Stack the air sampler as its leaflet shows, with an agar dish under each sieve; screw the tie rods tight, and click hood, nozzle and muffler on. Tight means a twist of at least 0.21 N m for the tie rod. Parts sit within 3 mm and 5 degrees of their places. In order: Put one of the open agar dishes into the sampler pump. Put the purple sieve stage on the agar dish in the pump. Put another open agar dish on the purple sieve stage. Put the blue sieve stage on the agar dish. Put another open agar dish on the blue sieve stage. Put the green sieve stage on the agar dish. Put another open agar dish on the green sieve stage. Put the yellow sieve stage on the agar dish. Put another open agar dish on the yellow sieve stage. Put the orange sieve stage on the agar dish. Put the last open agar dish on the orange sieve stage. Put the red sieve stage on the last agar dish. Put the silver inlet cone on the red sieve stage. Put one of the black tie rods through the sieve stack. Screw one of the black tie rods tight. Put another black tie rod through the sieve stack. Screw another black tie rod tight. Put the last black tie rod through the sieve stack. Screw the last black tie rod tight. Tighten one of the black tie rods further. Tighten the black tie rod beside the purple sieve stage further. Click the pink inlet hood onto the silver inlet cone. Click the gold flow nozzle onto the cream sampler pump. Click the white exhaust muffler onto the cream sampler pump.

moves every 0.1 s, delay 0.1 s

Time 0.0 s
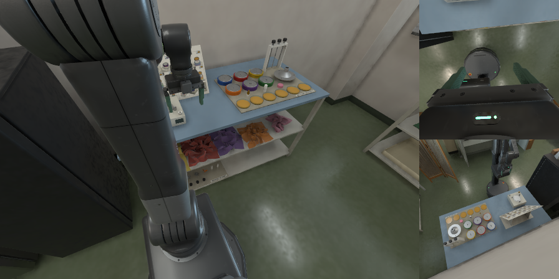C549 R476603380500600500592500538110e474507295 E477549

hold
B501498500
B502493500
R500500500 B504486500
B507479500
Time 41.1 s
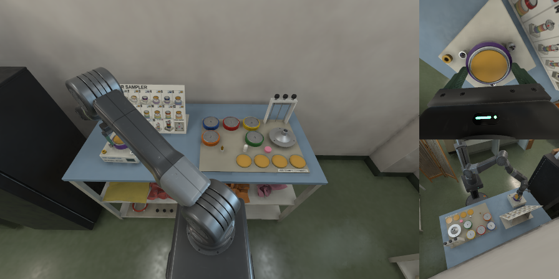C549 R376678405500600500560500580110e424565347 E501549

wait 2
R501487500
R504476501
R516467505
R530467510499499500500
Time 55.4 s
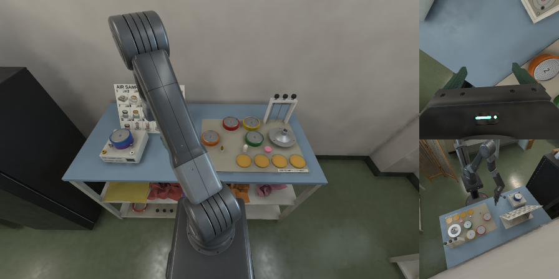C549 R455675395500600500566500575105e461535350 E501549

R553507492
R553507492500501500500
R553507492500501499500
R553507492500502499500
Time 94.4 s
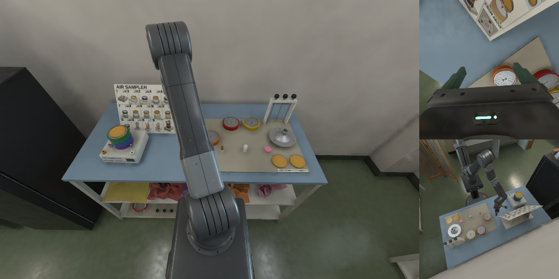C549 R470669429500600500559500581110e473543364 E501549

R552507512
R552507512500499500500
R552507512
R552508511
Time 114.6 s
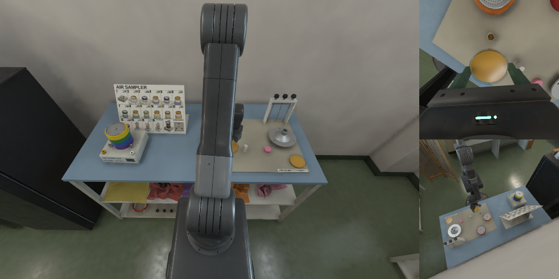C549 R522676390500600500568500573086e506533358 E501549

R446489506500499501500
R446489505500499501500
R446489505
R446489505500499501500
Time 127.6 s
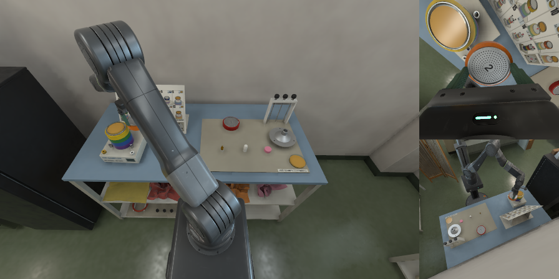C549 R403646410501600500559500581096e446539343 E501549

R451487492
R454499493
R461511494
R476518495
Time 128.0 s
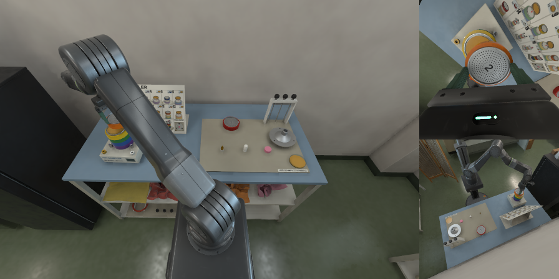C549 R382641407500600500559500580096e436545341 E501549

R491517497
R500510499
hold
hold
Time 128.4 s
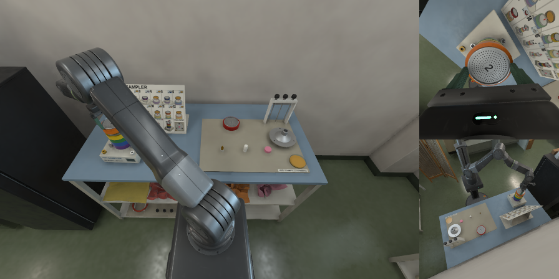C549 R376649406500600500559500580096e431551342 E501549

hold
hold
hold
R502498499
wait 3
R501499499
R501501498
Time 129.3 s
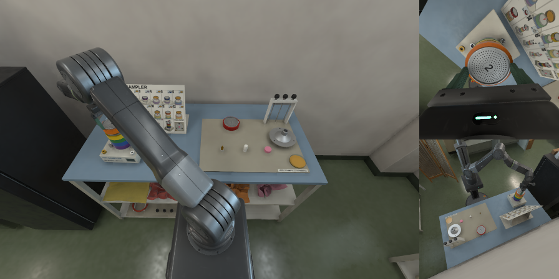C549 R376649406500600500559500580096e431551342 E501549

R501503498
R501504498
R501504499
R501503499
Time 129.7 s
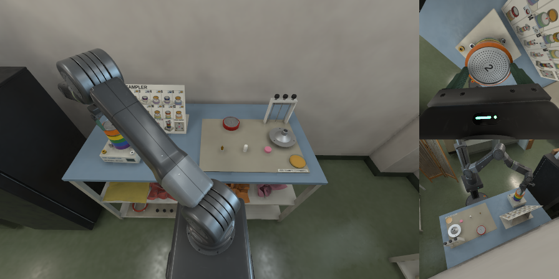C549 R376651405500600500559500580096e431551342 E501549

R501503499
R501503499
R501502499
R501500499
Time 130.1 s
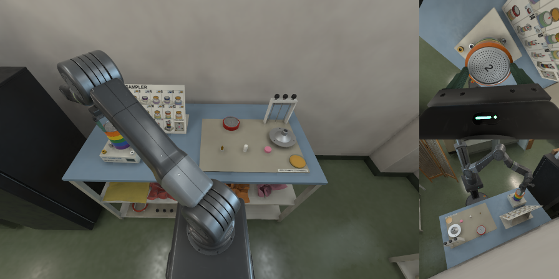C549 R376653405500600500559500580096e430552342 E501549

hold
hold
R501499499500501500514
R501499499500501500509
hold
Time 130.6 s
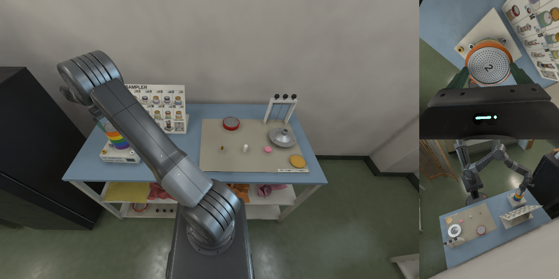C549 R376653405500600500560500580096e430552343 E501549

hold
hold
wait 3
R503489499
R508479498
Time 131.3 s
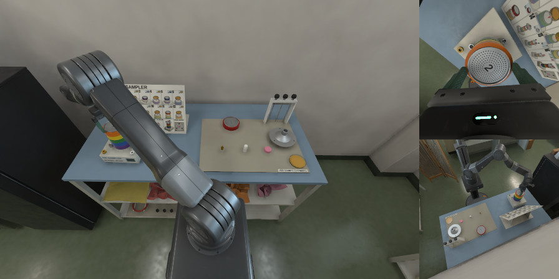C549 R376653405500600500560500580105e430553343 E501549

R525479497
R542487495
R552497494500501500500
R554504493
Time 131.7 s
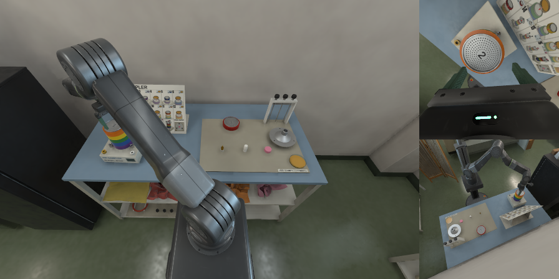C549 R386646405500600500560500580105e437544341 E501549

R554508493500501500500
R555509494500501500500
R555509494
R555509494500501500500
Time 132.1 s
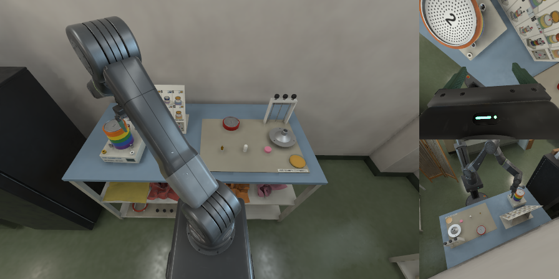C549 R409649402500600500561500579105e449535340 E501549

R554509493
R555509493500501499500
R555509494500502499500
R555509494
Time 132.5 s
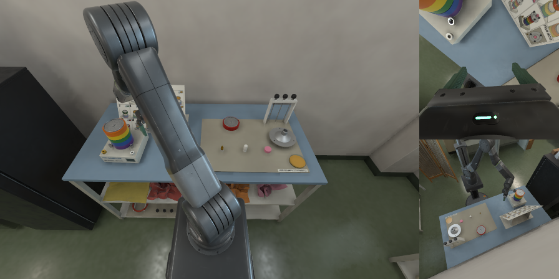C549 R432654400500600500562500578105e459529340 E501549

R554509494
R554509493500501500500
R555509493
R555509494500501499500
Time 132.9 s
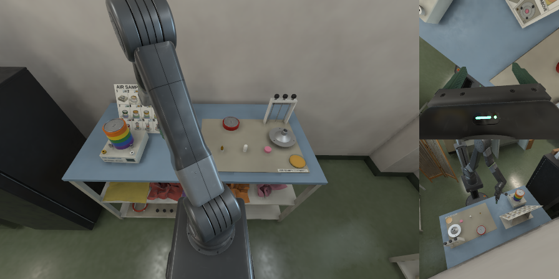C549 R455658398499600500564501577105e468526342 E501549

R555509494500501499500
R554509494
R554509494501501500500
R554510494
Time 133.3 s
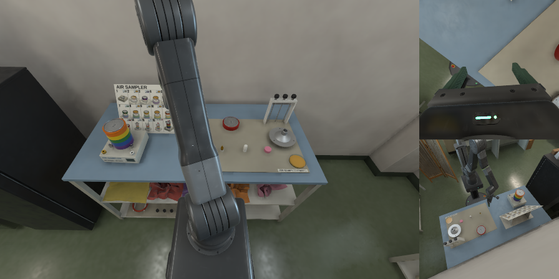C549 R478662395500600500565501576105e479526345 E501549

R555510494500502499500
R554509494
R554509493
R554509493500501500500
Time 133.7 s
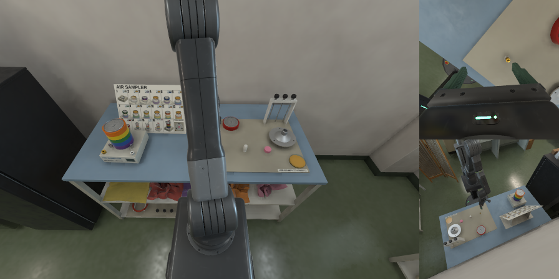C549 R501667393500600500566500575105e491527350 E501549

R554510494
R554509495500501499500
R554509494
R554509494500501499500
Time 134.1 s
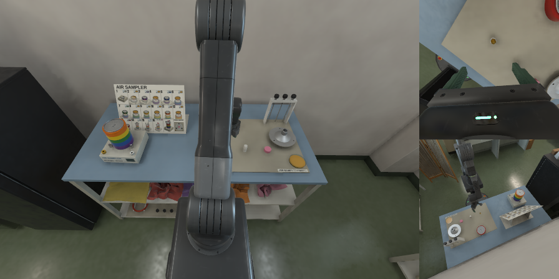C549 R524671391499600500567501574105e505530354 E501549

R554509494
R554510494501501499500
R554510494501502499500
R553509494
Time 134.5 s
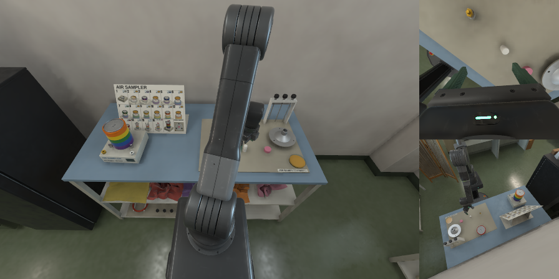C549 R548675388499600500568500573105e521534356 E501549

R553509495
R553509494500501499500
R553510494
R553509494500501500500
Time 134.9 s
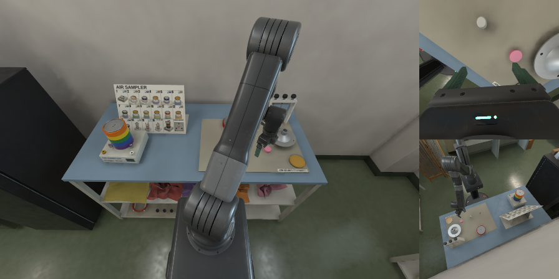C549 R571680386500600500569500572105e536540357 E501549

R553509494500501500500
R553509494500501499500
R553509494500501499500
R552509494500501499500
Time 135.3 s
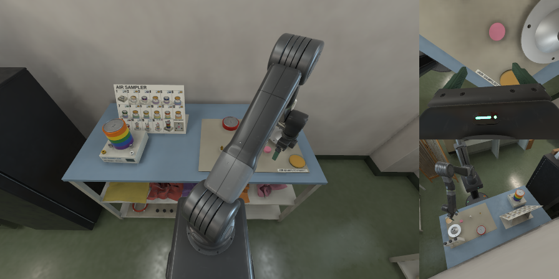C549 R594684384499600500570500571105e551548355 E501549

R550511494500501499500
R545512495500501499500
R531513496
R517512497
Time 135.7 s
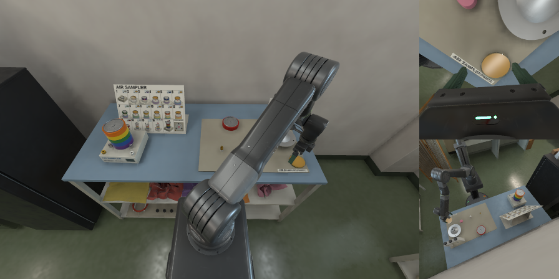C549 R616689382500600500571500570105e564559353 E501549

R506507499
hold
hold
hold
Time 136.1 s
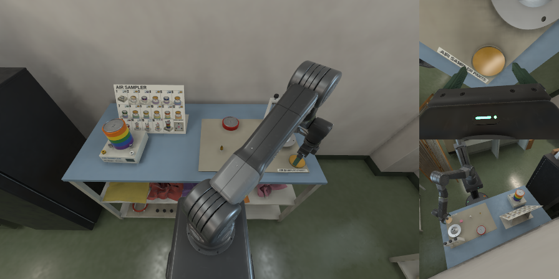C549 R620693381500600500571500570105e567563353 E501549

R499499499
hold
R498499499
R497499499
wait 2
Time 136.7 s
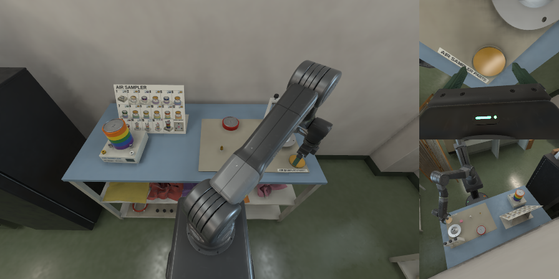C549 R620693381500600500571500570105e567563353 E501549

hold
R499506499
R499513500
R500515500
R500512500
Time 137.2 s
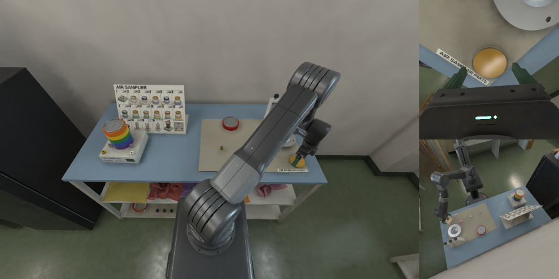C549 R620696381500600500571500570105e568565354 E501549

R499507499
hold
R499499499
hold
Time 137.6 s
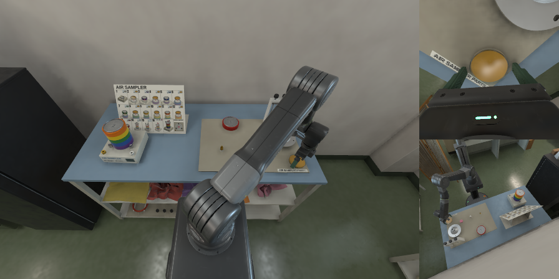C549 R620699381500600500571500570105e569568355 E501549

R500499499500501500477
hold
R499499499
hold
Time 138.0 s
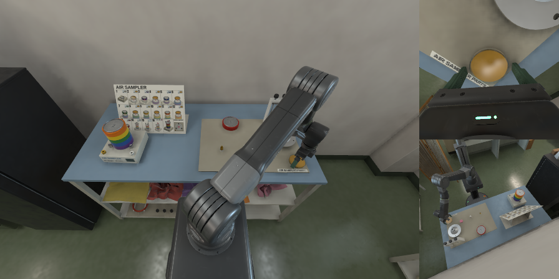C549 R620699381500600500572500569093e569568355 E501549

hold
hold
R498497500500500500495
R494490500
R487483500500499500500
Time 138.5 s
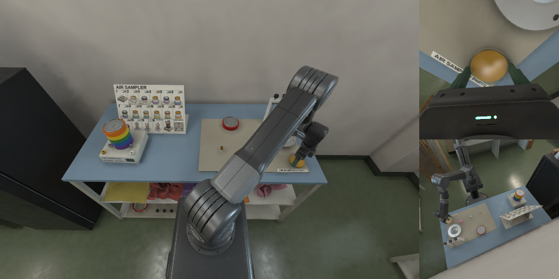C549 R619699381500600500572500569086e568567355 E501549

R471480502
R456482503500499500500
R448484504
R446486504500499500500
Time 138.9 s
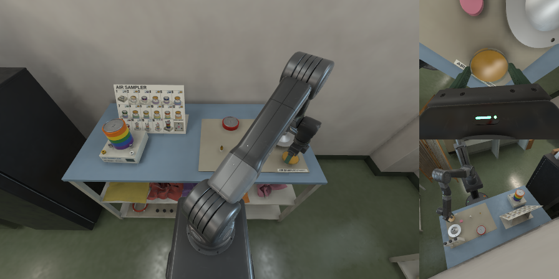C549 R606691383500600500571500570086e561558356 E501549

R446487505
R446488505500499501500
R446488504500499501500
R445487504
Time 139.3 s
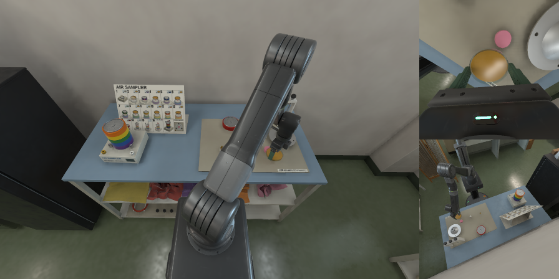C549 R583686385500600500570500571086e547548358 E501549

R445487504500499500500
R445487505
R446488505500499501500
R446488504500498501500
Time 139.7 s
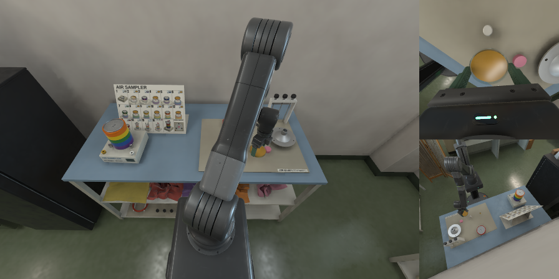C549 R560681387501600500569500572086e531540359 E501549

R446488504
R445487504
R445487504500499501500
R446487505
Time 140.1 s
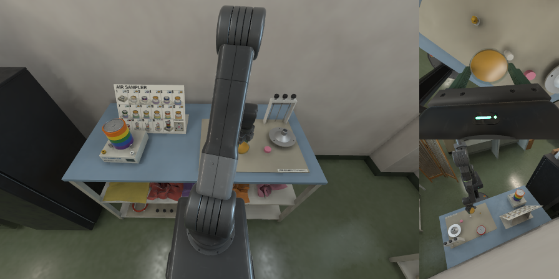C549 R536676390500600500568500573086e515534358 E501549

R446488505500499500500
R446488505500499500500
R446488504
R446487505501499501500
